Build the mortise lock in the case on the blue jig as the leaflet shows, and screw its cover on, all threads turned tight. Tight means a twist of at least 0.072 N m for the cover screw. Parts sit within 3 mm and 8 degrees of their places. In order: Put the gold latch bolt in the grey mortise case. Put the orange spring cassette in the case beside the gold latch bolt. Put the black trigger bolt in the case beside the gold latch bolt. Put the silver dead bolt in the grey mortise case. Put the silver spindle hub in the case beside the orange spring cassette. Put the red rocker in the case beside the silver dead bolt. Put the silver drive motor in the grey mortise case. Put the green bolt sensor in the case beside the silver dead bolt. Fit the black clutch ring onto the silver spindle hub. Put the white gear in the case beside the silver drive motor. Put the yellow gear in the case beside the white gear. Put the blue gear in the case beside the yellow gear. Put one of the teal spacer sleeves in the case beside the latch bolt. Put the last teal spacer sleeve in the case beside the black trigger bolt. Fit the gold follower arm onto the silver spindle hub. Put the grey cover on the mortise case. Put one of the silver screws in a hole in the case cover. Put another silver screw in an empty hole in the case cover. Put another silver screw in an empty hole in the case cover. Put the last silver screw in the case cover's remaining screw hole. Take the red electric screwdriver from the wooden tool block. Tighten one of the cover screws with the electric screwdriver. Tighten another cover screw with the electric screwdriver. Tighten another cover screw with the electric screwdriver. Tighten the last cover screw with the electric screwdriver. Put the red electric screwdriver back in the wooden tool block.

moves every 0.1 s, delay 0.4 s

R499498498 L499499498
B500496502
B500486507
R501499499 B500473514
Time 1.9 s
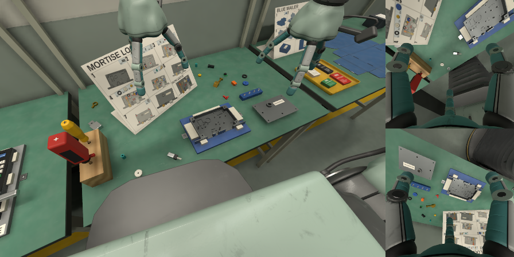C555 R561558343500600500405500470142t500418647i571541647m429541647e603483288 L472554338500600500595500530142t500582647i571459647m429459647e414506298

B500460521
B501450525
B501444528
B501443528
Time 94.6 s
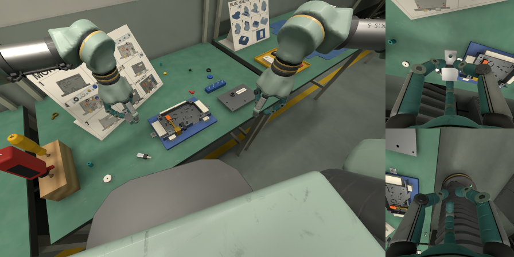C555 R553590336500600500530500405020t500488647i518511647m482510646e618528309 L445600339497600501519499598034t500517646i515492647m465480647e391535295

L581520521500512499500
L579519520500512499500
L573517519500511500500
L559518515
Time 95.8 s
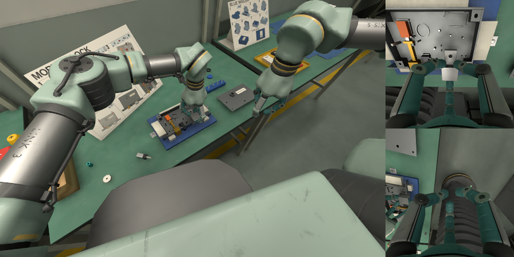C555 R552590336500600500530500405020t500488647i518511647m482510646e617528309 L497617354497600501543500590034t500517646i515492646m465480647e441547313

hold
hold
L498498498
hold
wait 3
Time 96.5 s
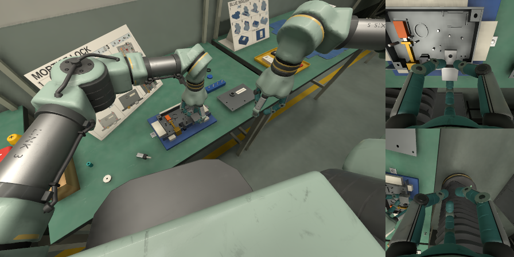C555 R552590336500600500530500405020t500488647i518511647m482510646e617528309 L497618354498600502543499590034t500517646i515492647m465480647e441547313

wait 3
L499498498500499500500
L499498498500497499500
L499499498500496498500
hold
L499501498
L499502498
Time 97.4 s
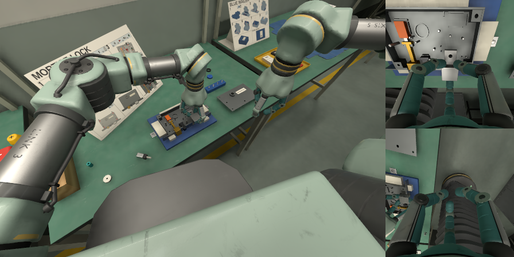C555 R552590336500600500530500405020t500488647i518511647m482510646e617528309 L497618354498600502543499591034t500517646i515492647m465480647e441547313

L499504498
L499504498
L500505498
L500505499
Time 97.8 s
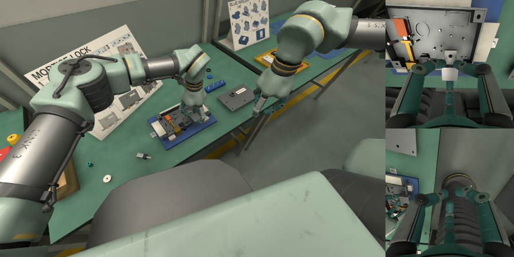C555 R552590336500600500530500405020t500488647i518511647m482510646e617528309 L497618354499600502540499592034t500517646i515492647m465480647e440548313

L500505499
L499505499
L499505498
L499506498
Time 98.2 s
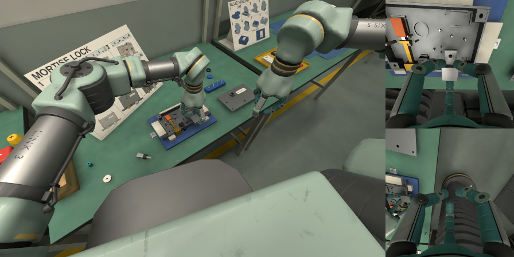C555 R552590336500600500530500405020t500488647i518511647m482510646e617528309 L497620354499600502539499592034t500517646i515492647m465480647e440549313

L499504499
L499502499
hold
hold
